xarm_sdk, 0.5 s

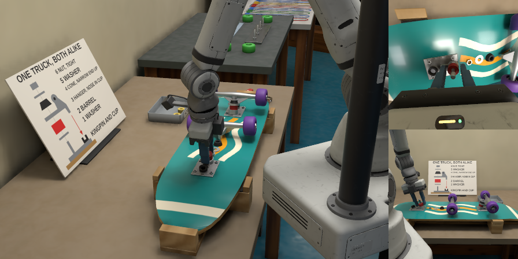R 304 271 925, 20 -16 -97, 74 -62 25, 32. Base. Camera -651 718 1489, 83 -36 -43, -41 -91 -3
arm.set_servo_cartesian([303.7, 271.5, 925.1, 165.3, -0.4, 50.0])
arm.set_gripper_position(246)
base.move(0.0, 0.0, 0.0)

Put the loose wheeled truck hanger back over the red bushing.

arm.set_servo_cartesian([299.2, 274.6, 965.4, 165.8, -0.5, 49.9])
base.move(-0.1, 0.0, 0.0)
